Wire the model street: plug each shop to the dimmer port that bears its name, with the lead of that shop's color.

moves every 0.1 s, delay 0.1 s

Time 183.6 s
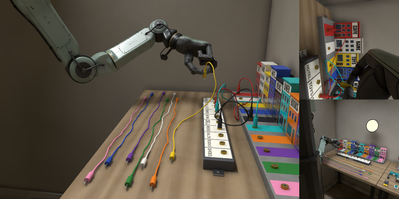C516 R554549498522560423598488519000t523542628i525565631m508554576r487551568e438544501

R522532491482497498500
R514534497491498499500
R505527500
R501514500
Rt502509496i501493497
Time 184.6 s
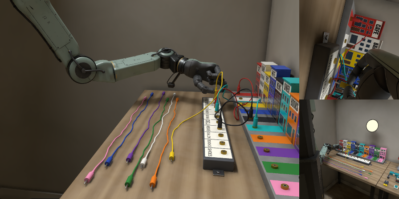C516 R562564492527539412596492525000t524542628i525566632m508554576r487551568e439543500

hold
hold
R500501501499500503500t501506498i501495497r500500501
R500502502499500506500t501508496i501493495
R501503502t501509496i501492495
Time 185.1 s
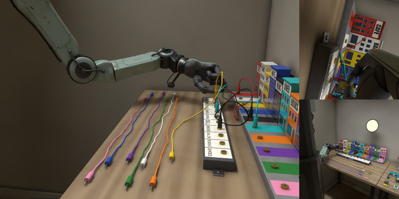C516 R562564492526539412596494526000t524542629i525566632m508554577r487551568e439543500

R501504501t501510496r500500499
R500504500m500500499
R500503500
R500503500
R500502500
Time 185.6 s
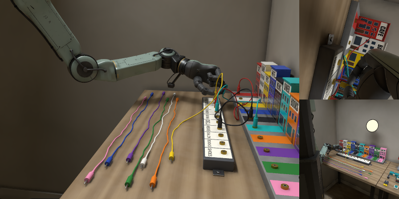C516 R562566493524540412597497525000t523542629i525566631m508554576r487551567e440543500

hold
R500501500
hold
hold
R500504500500500498500t501510495i502490495
R500508500501500497500t502514493i503487493
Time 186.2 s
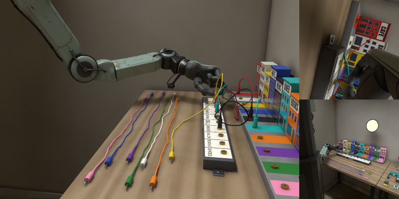C516 R562567493524540412597497525000t523542629i525566632m508554576r487551567e440543500

R500511500501500498500t502516491i503485491
R500511499t502518491i502482488
R499511499t503519489i499480486
R499509499t505522488i503477484
R500508499t505523487i505476483
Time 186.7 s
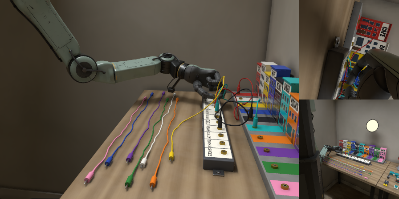C516 R562570493526540412597494525000t520543629i525567633m508554576r487551567e439543500

hold
R500505499
R500502499
hold
hold
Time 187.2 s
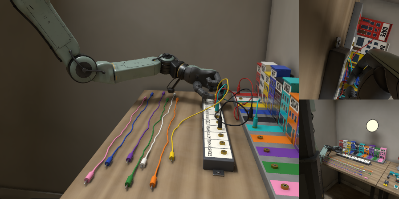C516 R562570493526540412596494526000t520543629i524566633m508554576r487551567e439543500

R500501500t505521488i505478484m500500501r500500501
R500500500t504511494i503489491m500499506r500498505
R500500500t503499499i500503496m499501509r500497509
R499500500500500499500t502495500i499508498m499499511r500500508
R499497499501500497500t501494501i497509499m500499508r500499507
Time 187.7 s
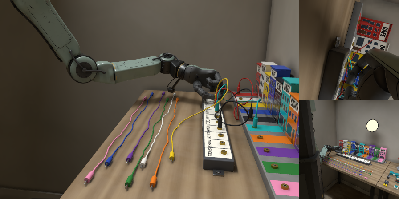C516 R562570493526540412597494525000t521543628i526567631m508553581r487549572e439543500

R500494497501500495500t500495501m500500503
R500496497501500496500t500499500i499502500m500500502r500499503
Ri500499500r500500501
hold
hold
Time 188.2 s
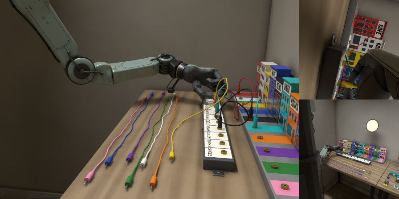C516 R562569492528540413596488525006t522538628i524575631m508553589r487548580e438544499

R500499501t500503500i500497500
R501498501t500504500i501495500
Ri501495500
Rt500503500i501495500
R500501500i500495500
Rt500498500i500498500
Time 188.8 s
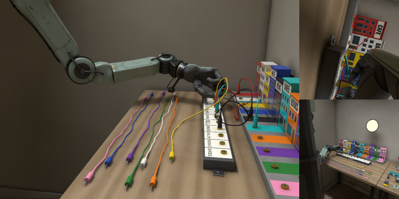C516 R562568492528540413596488525000t522542628i525570631m508553590r487548580e438544499

R500501500t501505497i501493496m500500498r500500499
Rt502513494i503487493m500500496r500500496
R499501500t502518491i503484490
R499502500m500500496r500500496
Rt502517491i501483490m500500496r500500497
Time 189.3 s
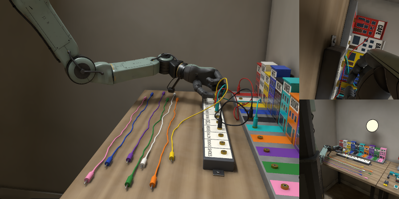C516 R562569492528540413596488525000t522543628i527567631m508553586r487549576e438544499

R500503500m500500496r500500497
Rm500500496r500500497
Rt503518491i502483489m500500496r500501497
hold
Rm500500497r500501497
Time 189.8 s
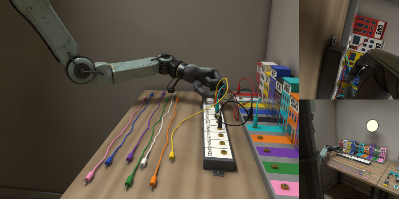C516 R562569492528540413596488525000t521543628i526567631m508553580r487549572e438544499

hold
Rm500501498r500501498
hold
Rm500501499r500502499
R501503500t505523487i505478485
R501506500t505524486i505477484
R501508500
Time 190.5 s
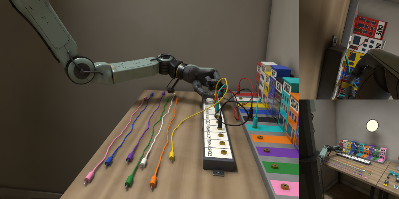C516 R562569492528540413596488525000t521543628i524567631m508554576r487552568e438544499

R501510500t505525485
R501511499500500500500
R501510499
R501510499
R501510499
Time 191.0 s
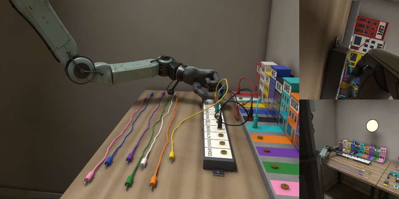C516 R562571492528540413596487526000t519544628i525567632m508554576r487552568e438544500

R501508499
R501505499
R501504499i505476482
hold
hold
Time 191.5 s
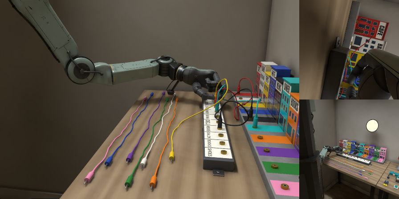C516 R562571492528540413596488526000t518544628i525567632m508554576r487552568e438544499

R500502500t507522488i505479485m500500501r500499501
R500499501t505511494i502490492m500499506r500498505
R498494505t504497499i499504497m500498509r500497509
R496487510t504492501i499509499m500499507r500500508
R493475512505501500500t502491501i499510499r500499507
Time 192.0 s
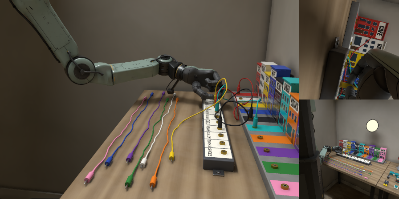C516 R562569493528540413596488525000t521543628i524569630m508552583r487549575e437544500

R489468505511503501500t500494501i499507500m500500503
R486472486514504502500i500502500m500500503
R485480471515505503500m500500505
R490490477510503502500t500501500m500500503
Ri500499500
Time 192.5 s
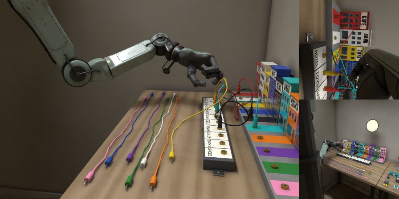C516 R555557489522559422597486517010t522536629i524577630m508552589r487549580e435546497

hold
hold
R500500499500501500500
Rt501496505i499505507
Rt500483516i496520517
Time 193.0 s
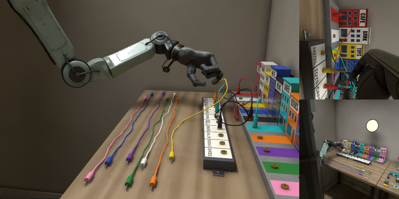C516 R554557488522560423598486516009t522537629i524577631m508552589r487549580e435546496

Rt499466520i496537518
Rt500459513i498537510
Rt499469503i500527500
Rt498485499
Rt497493499i500505499
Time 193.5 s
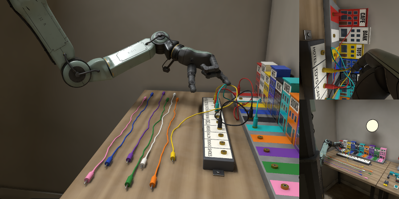C516 R554557488521560423598486516077t522491648i520622649m508552589r487549580e435546496

hold
hold
hold
hold
R496500491t500507501i500498501
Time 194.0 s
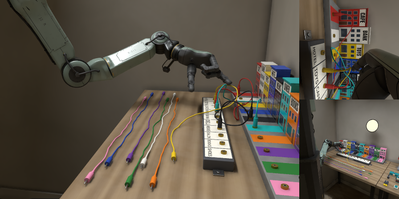C516 R554557488521560423598486516083t519487647i520625648m508552589r487549580e435546496

R491501481500501500500t500510501i500495501
R489502476t500512501i500491502
R490501477499501500500t500511500i500491500
R489502476499502501500t500511500i500493499
R488502475499503501500t500511500
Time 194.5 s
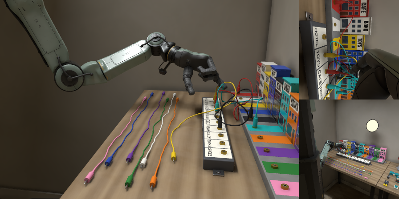C516 R549557478520559422598486515061t519502649i520613651m508552589r487549580e430549492

R488501473499503501500t500511500i500494499
R488501472499503501500t500511500i500492500
R488502472499504501500t500510500i500490500
R488501473498504500500t500510500i500489500
R488501473498504501500t500509500i500489500
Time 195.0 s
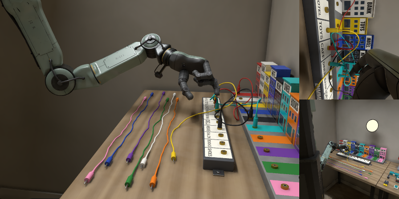C516 R542558463514558420599488509039t519518649i520602650m508552589r487549580e424551487

R488500473499503501500t500508500i500488500
R488501473499503501500t500508500i500489500
R488501473499504501500t500509500i500489500
R488501473499504501500t500509500i500489500
R488502473498504501500t500499500i500498500
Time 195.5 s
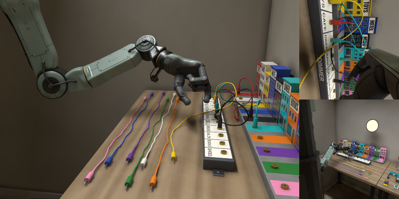C516 R535558447508557418599490503017t519532649i520584650m508552589r487549580e419553484

R488502473498504500500t501512497i502487497m500500498r500500499
R488502473499503500500t501500500i500499500m500500501r500500501
R488502473499503501500t500502501i500498501m500500501r500500501
R488502473499504501500t500498501i500501501r500500501
R488502473499503501500t501517495i502483495m500500498r500500498
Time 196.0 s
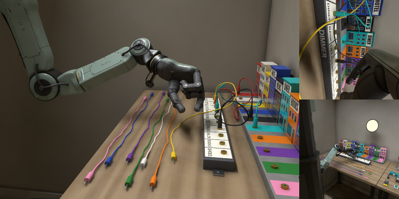C516 R528560432502555417600491497010t520536649i520578650m508552590r487549580e415554481

R488503473498503501500t500501500i500499500m500501500r500500499
R488504473498503501500t501507498i501495499m500500499r500500499
R488506473499503501500t499491502i499508502m500500501r500500501
R488507474499503500500i499504501
R489508476499503500500
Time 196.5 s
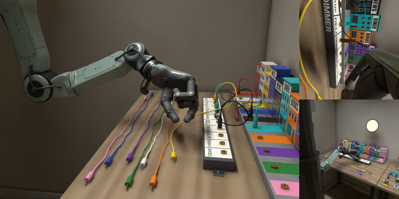C516 R520562417496554416599493491002t520541648i521573649m508552589r487549579e411554478

R491511481
R493515485
R494517486499501500500
R494516488
R496509493
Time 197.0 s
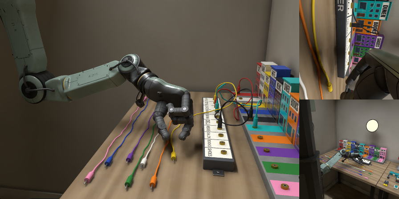C516 R516570407494553415599493488008t519537648i521576650m508552590r487549580e407555477

R499503498
hold
hold
R502510500500498500500
R503520500500497501500
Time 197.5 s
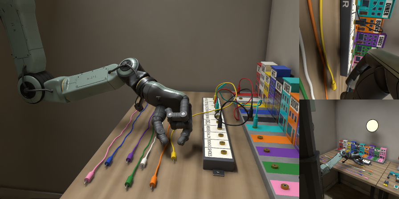C516 R515572406494553415599493489008t519537648i521576650m508552590r487549580e406555477

R501522500
R500518500501499500500
R500510500
hold
Rt503500500
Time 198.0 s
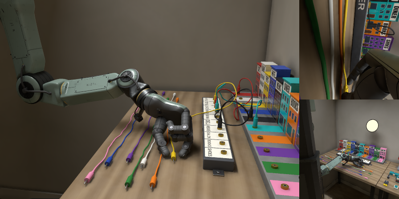C516 R516580406496553415599493491008t517537648i521576650m508552590r487549580e405555478

Rt504500501
Rt503501501i500499501
Rt503504500i501496500
Rt503505500i501495500
R499503499500500500500t503506500i501493500
Rt502505500
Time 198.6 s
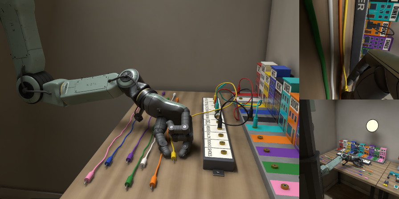C516 R516580406496553415599493491005t517539649i521574651m508552590r487549580e405555478

Rt502505500i501492499
Rt502505500i501490499
Rt502505500
Rt502504499i501493498
Rt502509497i502488496m500500497r500500497
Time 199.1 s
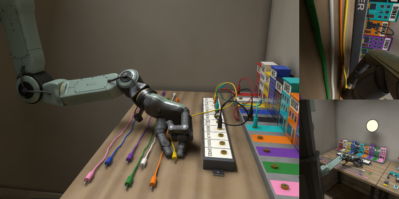C516 R516580406497553415599493491000t518543649i521570652m508552590r487549580e405555478

Rt503515495i503483493m500499496r500500496
Rt503515495i503481493
R499502500t503516495i504479493m500500496r500500497
R499495501m500500496r500500497
R501484502502500500500m500500496r500500497
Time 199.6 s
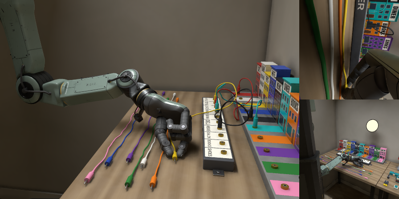C516 R516579406496553415599493491000t518545649i522569651m508552584r487549575e405555478

R506468507506502498500t502514496i502483494m500500496r500500497
R511458515511504496500t502510497i500489496m500500496r500501497
R520457527517506494500t502512496i500487495m500500496r500501497
R528460538521507492500t503514496i502486495m500501497r500501497
R532467544522508492500t503516495i503484494r500501497
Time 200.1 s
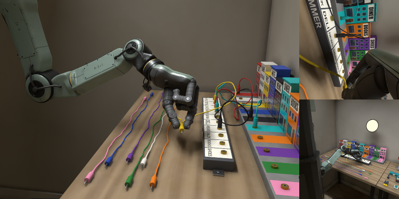C516 R523561415496569428598487483000t518544649i521568651m508552578r487550570e414554476

R533474546523509492500t503517495i503483494m500502498
R533480545524508491500t503518494i502482493r499502499
R532483544524508491500t503517494
R531487543523508491500i503482494
R530489543523508491500
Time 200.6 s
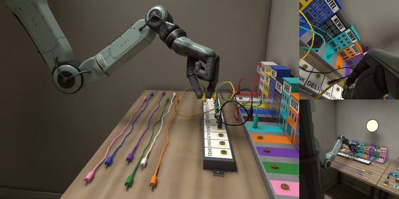C516 R541550441502593464591483461000t518544649i522568651m508554576r486552568e436546476

R530491543523508491500
R530492544523508491500
R531494544523507491500
R531495545523507491500
R533499547523508490500
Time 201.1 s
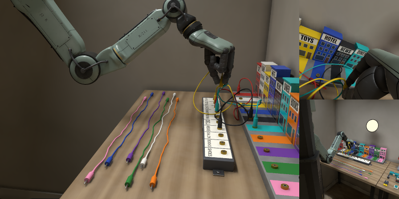C516 R559546468516599506581490442000t518544649i521568651m508554576r486552568e449539479

R535505546523508490500
R538520534521507491500
R539534519518506492500
R526539506512504495500
R511535500505502497500
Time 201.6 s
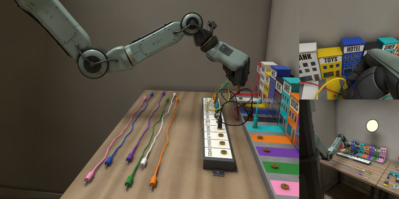C516 R580556487533586538571503430000t518544649i521568651m508554575r486552568e455535482

R503522498
Ri503481493
Rt503514496i503483494
Rt502510497i502488496r500500499
Rt502508498i502489497
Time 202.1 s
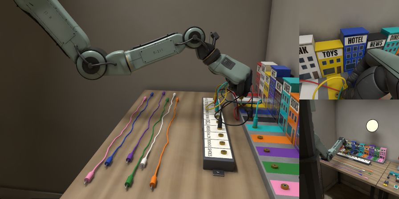C516 R582563487535585539570504429000t518544649i522568651m508554575r486552568e454536482

Rm500500501r501500500
R502500507
R506501520t502510497
R507502522
R503505512
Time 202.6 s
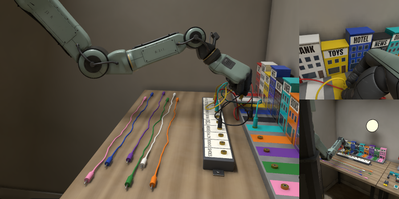C516 R584564492535585539571503429000t518543649i522568651m508554576r487552567e455535484

R500507502
R499507499
R498505497
R495503495
R494501493
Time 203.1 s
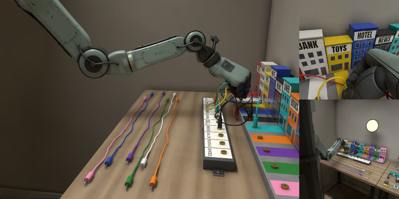C516 R584567493535585539571503429000t518543649i522568651m508554576r487552567e455535485

R493499493
R494498494
R497495497
R500493500
R500491500
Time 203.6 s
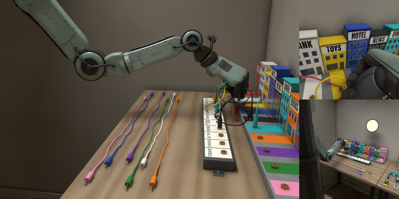C516 R581566490535585539571503429000t518543649i522568651m508554576r487552567e452537483

R501493496
R503497490
R504500489
hold
R500500499
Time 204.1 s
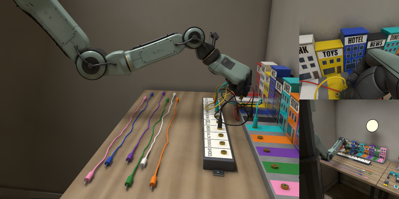C516 R582563487535585539571504429000t518543649i522568651m508554576r487552567e454536482

hold
hold
R506500507501500500500
R511501514
R509502512501500501500
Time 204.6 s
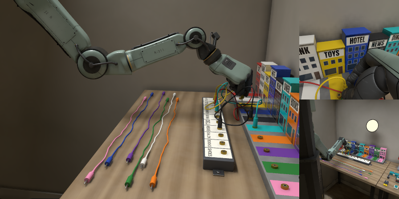C516 R584563489535585540571504429000t518543649i522568651m508554576r487552567e455536482

R504504506
R501504501
R500504500
R500505500
R500504500
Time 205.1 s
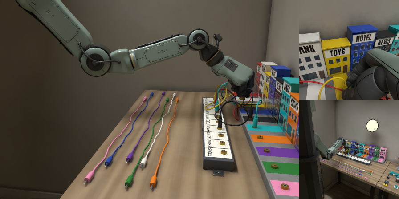C516 R586566491535585541571505429000t518543649i522568651m508554576r487552567e457534484

R500502500
hold
hold
R500504500498500498500t502511497i502488496r500499501
R499506501497500497500t502515495i502484494
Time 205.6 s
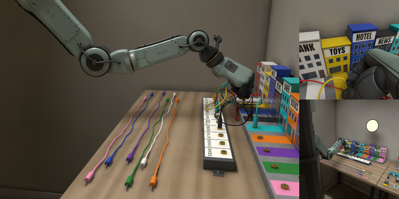C516 R586567491535585540570504429000t518543649i522568651m508554576r487552567e457534484

R499508501t503517495i503482494
R499509501t503520493i503480492r499500499
R500508500t503522492i504477491
Rt503525491i504474489m500500499
Rt503528490i505472488
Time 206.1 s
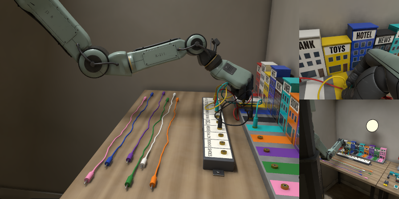C516 R586568491537584538571501429000t519544649i522567651m508554576r486551567e455535484

Rt504530488i505470486
R500505501
Rr500501500
R499507501
R499510501
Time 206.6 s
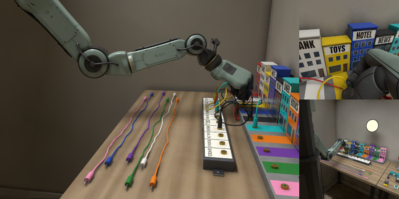C516 R586568491537584538571501429000t518544649i522567651m508554576r486552567e455535484

R499514501
R499517501
R499516501
Rt506517493i504478490
R500500505t506513496i503483493m500500501r500499501
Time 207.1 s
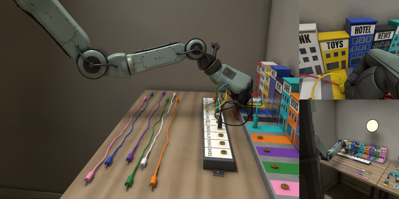C516 R585572490537585538570501429000t515553646i523562649m508554575r486552567e454536484

R501495505t505508497i502487495m500499502r501499502
R502495505t505503499i501491497m500499504r501499503
Rt505500500i501494498m500499505r500499504
R501497504m500499505r500498504
Rm500500504r500499504
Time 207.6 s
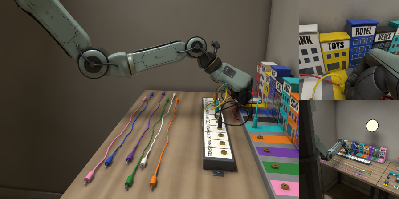C516 R585571490537585538570501429000t516551647i522564650m508553580r486550571e455536484

R501498503m500500503r500499503
R501499502t504498501i501497499m500500503r500500503
R500500501t504492502i500504500m500500504r500499504
Rt504488502i499509500m500500505r500499505
Rt502489501i498510499m500500504
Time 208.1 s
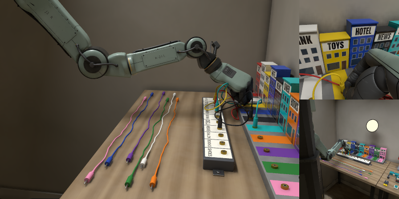C516 R585571490537585538571501429000t518546648i522567650m508552586r487549577e455536484

R503495503498500498500t501493501i499507500
R504491505497500496500t500498500
R503493504498500497500i500500501
Ri500499500
R500500500
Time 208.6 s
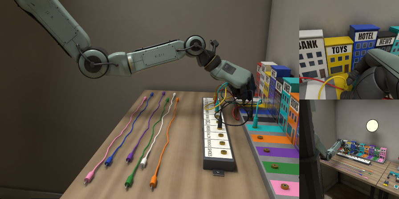C516 R587568492540585536571496429006t520538649i521575651m508553589r487548580e455536485

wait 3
R500499501t500503500i500497500
R501498501t500505500i501495500
hold
Rt500502500i501495500
Ri500499500
